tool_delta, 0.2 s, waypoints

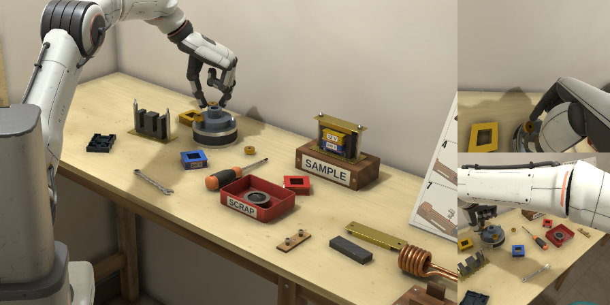R -36 712 1782, 0 100 0, 99 0 15, 15, tips 21 41 177, 22 91 178, 9 64 89, -15 60 80, -31 59 73. Base. Camera 799, 0 43 90, 100 -1 0

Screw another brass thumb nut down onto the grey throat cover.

R500500498499502468504t500497499i499503500m500498510r500498506l500498505
